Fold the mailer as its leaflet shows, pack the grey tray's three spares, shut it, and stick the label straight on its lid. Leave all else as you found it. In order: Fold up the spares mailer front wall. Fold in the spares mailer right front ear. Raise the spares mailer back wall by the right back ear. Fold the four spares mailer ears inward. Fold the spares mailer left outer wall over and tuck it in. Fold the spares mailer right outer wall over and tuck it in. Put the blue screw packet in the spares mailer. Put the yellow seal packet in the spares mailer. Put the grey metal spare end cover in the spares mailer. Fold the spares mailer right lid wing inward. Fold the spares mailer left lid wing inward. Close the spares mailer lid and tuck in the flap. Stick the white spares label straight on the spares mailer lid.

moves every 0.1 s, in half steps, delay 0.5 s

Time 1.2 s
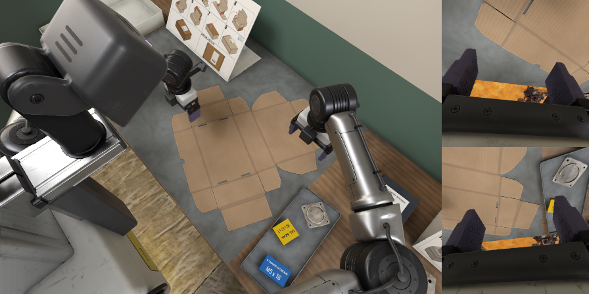C564 R559661335500600500565500424094e568624254 L471680377500600500565500424094e394644403

hold
B498500505
B491500518
B483500535
B475500551
B469501563
B466503569
B467505569
B470506564
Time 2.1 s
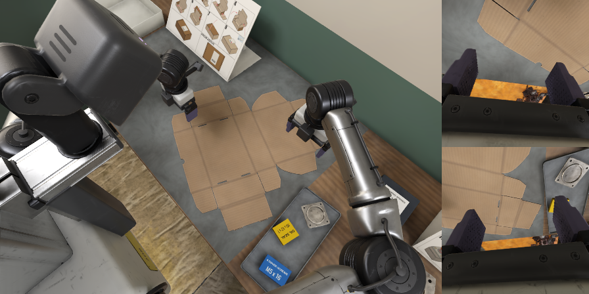C564 R551661340500600500570500429094e566624259 L460680377500600500570500429094e385644399

B475506554
B482505539
B490503522
hold
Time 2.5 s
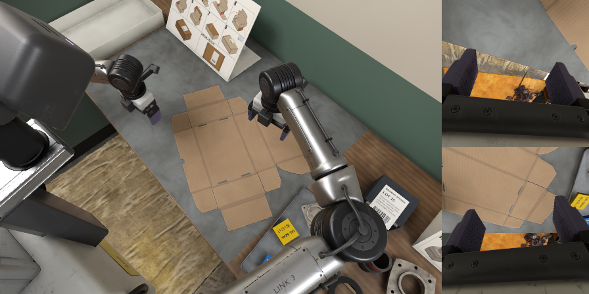C564 R522661353500600500583500444094e553624276 L425680371500600500583500444094e349644379

hold
hold
hold
hold
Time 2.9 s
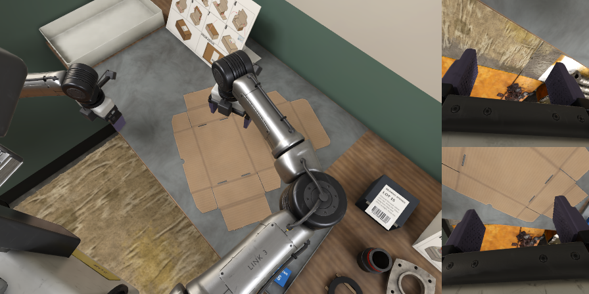C564 R506661358500600500588500452094e543624286 L408681366500600500588500452094e327644363

hold
hold
R474524476500486500460 L523504500500516500460
R446550453500474500460 L544510499500532500460
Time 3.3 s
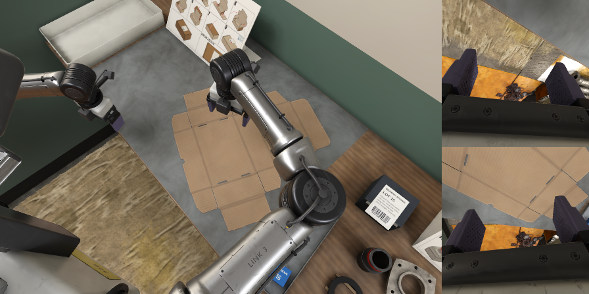C564 R507661358500600500588500452094e543624286 L409680367500600500588500452094e328644364

R433564440500466500460 L557512498500540500460
R434560441500466500500 L556512499500538500500
R433560442500466500460 L555512502500538500500
R433560442498468501460 L555512502500540500460
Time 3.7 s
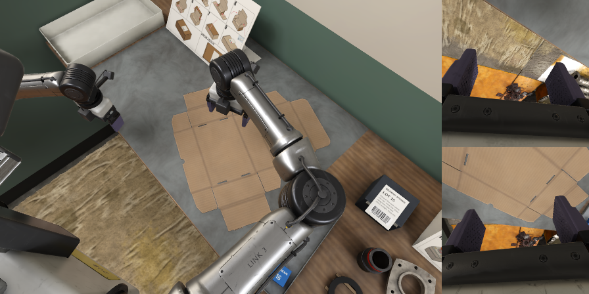C564 R503664355500600500591500458094e543625285 L412681367500600500584500446094e329644364

R434560441498468501460e494530501 L556512499500540500460
R434560441500466500460 L556510499502538499460
R433560442500466500460 L556510499502538499460
R433562442498468501464 L554512500500538500460
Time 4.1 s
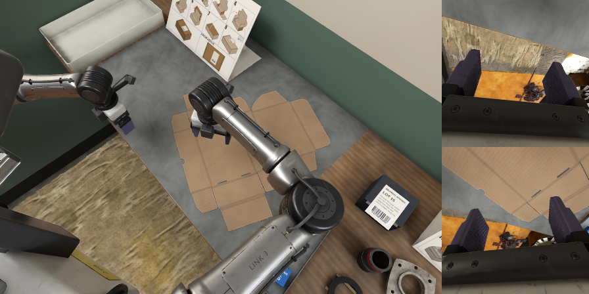C564 R489677343500600501598500481070e544633283 L423684367500600500566500425072e341647368

R438562447498468501500 L555512502500540500460
R444564450500470500500 L557510501500540500500
R464574463500478500500 L556510499500538500500
R486580480501486502500 L556512499500538500500
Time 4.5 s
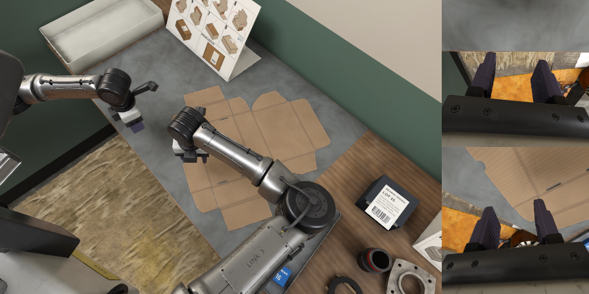C564 R475690331501600500600499504034e542640284 L435686366500600500542500409036e352649370

R498554492 L556512499499540498500
R501520497500498500500 L557512501499540498500
L555510502502538499500
L555510502502538499500e553490499
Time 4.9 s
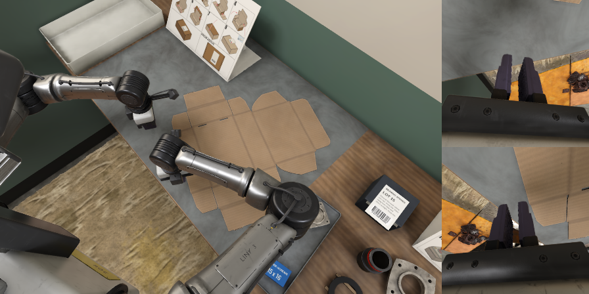C564 R466702323501600500598500522012e538649286 L445688367499600500518500402005e364650371

L556512499500538500500
L556512499500538500500
L556512499500540500500
L554510500502540499500
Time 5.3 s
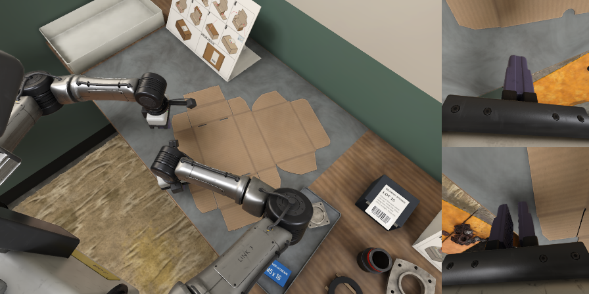C564 R465709322500600500597500525012e537653284 L456690367500600500490500401000e375650371

L554510500502538499500
L556512499500538500500
L557512501500538500500
L557510501499540498500
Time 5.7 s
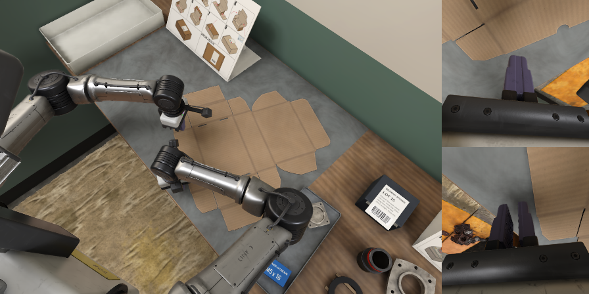C564 R465709322500600500597500525012e537653284 L468693367499600500462499407000e387649370

L554510500501540497500
L554512500502538499500
L556512499500538500500
L557512498500540500500
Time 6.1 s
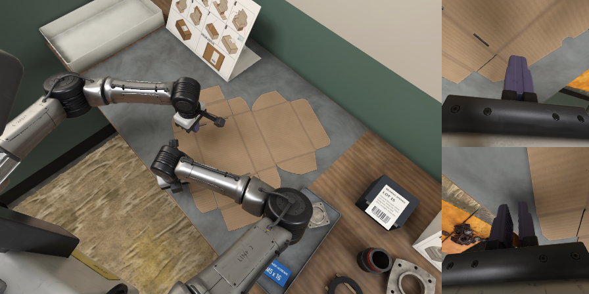C564 R465709322500600500597500525012e537653284 L480695367499600500438500421000e398648367

L556516499500540500500
L552528501502538499500
L540554501502528499500
L528576500500518500500
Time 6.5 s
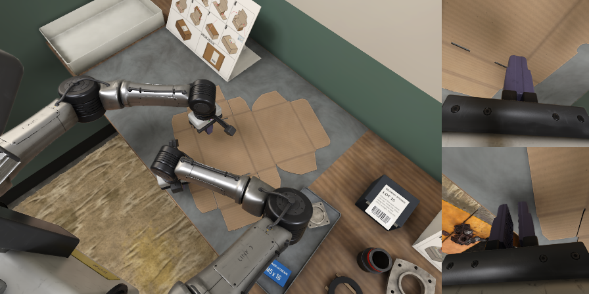C564 R465709322500600500597500525012e537653284 L491698367500600500419500442000e410647362

L512566500500510500500
L503540498
L498522501
L500518500
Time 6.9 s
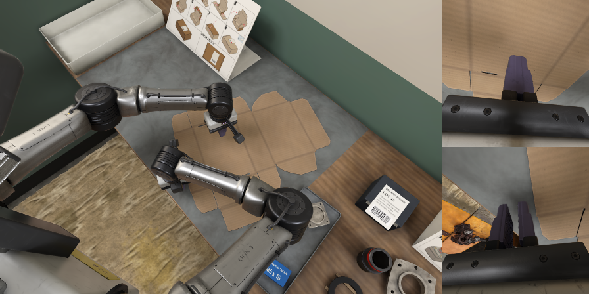C564 R465709322500600500597500525012e537653284 L502706367500600500406500466000e421648355

L500518500
L500520500
L500522500
hold
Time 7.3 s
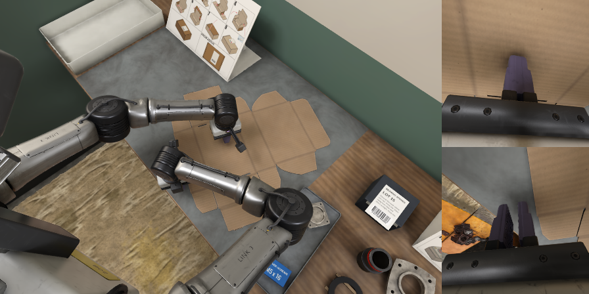C564 R465709322500600500597500525012e537653284 L503714366500600500405500469000e425653350

R502500499
hold
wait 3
R503498498
hold
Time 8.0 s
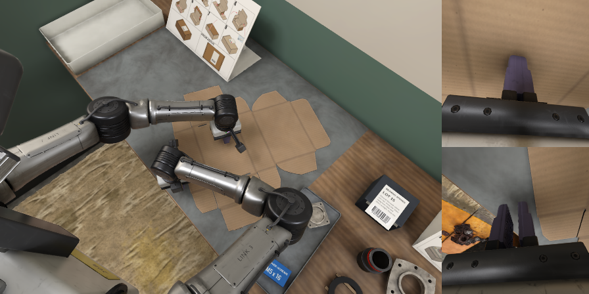C564 R465709322500600500597500525012e537653284 L503714367499600500405499469000e425653350

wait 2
R503518498
R507534500e498510497
R507534500
R508522502
R510512501
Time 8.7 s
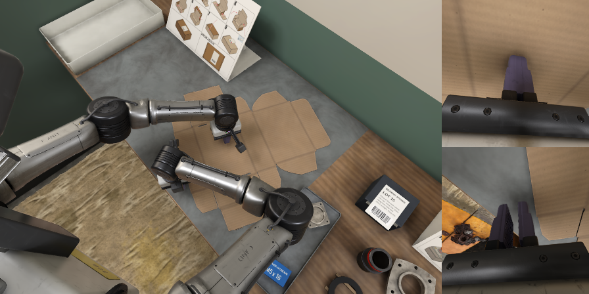C564 R466709322500600500597500525012e538653284 L503714367500600500405500469000e425653350

R513504502
R513502502
R513502502503500501500
R508498502515500505500
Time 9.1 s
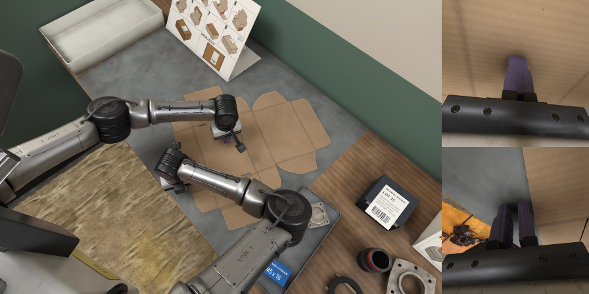C564 R467715322500600500597500525012e537655283 L503714367500600500405500469000e425653350

R510496501528500509500
R510494501537500511500
R510494501536496509500
R510496501528488497500
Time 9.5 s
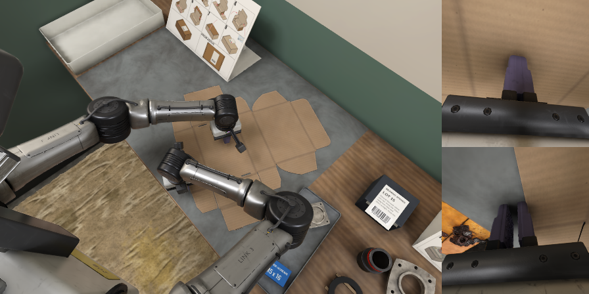C564 R468715323499600501597501525010e538655282 L503714367500600500405500469000e425653350

R510496501520484483500 L496522498
R511494503514488473500
R514488503511494468500
R516478504512500465500
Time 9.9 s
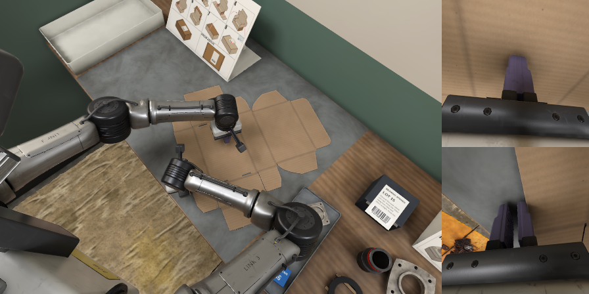C564 R469714323492597522596502526011e544657274 L504714367500600500405500469000e425653350

R521466508513502464500e482472539
R530458510513504467500
R539454514513504471500
R552460517507504484500
